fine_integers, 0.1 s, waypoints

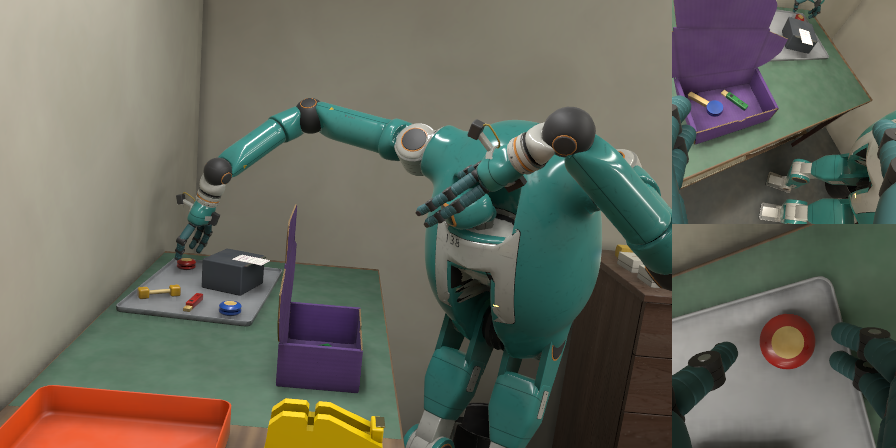R 366 -701 56, 10 -34 -93, -92 -38 4, 68, tips 0 -43 145, 12 42 146, -12 42 146. L 451 107 362, -8 -84 -54, -92 -15 37, 126, tips 0 75 145, 12 -74 147, -12 -74 147. Base. Camera 1415 684 548, -74 -63 -22, -66 75 8
36574,-70148,5615,23977,-15922,4042,6752,0,-4290,14515,1151,4175,14625,-1152,4169,14625,45065,10681,36228,18050,-12610,5885,12610,0,7515,14544,1151,-7409,14653,-1152,-7409,14652,0,0,0

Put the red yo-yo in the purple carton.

36556,-70430,3015,24076,-15847,4091,6700,0,-4256,14514,1152,4225,14626,-1151,4219,14625,45047,10727,36303,18045,-12575,5940,12610,0,7516,14544,1151,-7410,14652,-1152,-7410,14652,66,40,-1
